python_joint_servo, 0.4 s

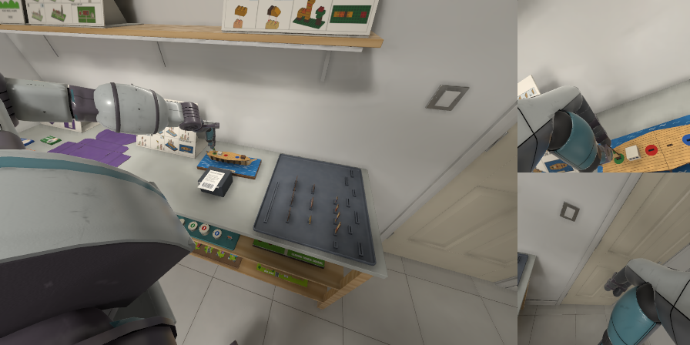R joints 109 56 -51 119 -108 102 -127, 648 -246 496, 0 0 -100, 100 0 0, 119, tips 21 -14 152, 30 130 154, 6 130 155. L joints 88 104 -87 109 44 -48 78, 498 766 130, 5 6 -100, -67 -73 -8, 0, tips 21 -46 153, 25 -65 155, 9 -55 82. Torso joints 475. Base. Head 48 44. Camera 174 60 641, 49 53 -69, 74 -68 0
right.servo_j([1.896, 0.980, -0.888, 2.075, -1.889, 1.784, -2.217])
right.gripper.move(0.119)
right.move_thumb(0.021, -0.014, 0.152)
right.move_index(0.030, 0.130, 0.154)
right.move_middle(0.006, 0.130, 0.155)
left.servo_j([1.529, 1.824, -1.525, 1.906, 0.767, -0.841, 1.358])
left.gripper.move(0.000)
left.move_thumb(0.021, -0.046, 0.153)
left.move_index(0.025, -0.065, 0.155)
left.move_middle(0.009, -0.055, 0.082)
torso.move(0.475)
base.move(0.000, 0.000, 0.000)
head.move(0.829, 0.767)

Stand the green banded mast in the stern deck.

left.servo_j([1.524, 1.818, -1.534, 1.899, 0.755, -0.832, 1.370])
left.move_thumb(0.023, -0.053, 0.151)
left.move_index(0.025, -0.061, 0.154)
left.move_middle(0.009, -0.056, 0.081)
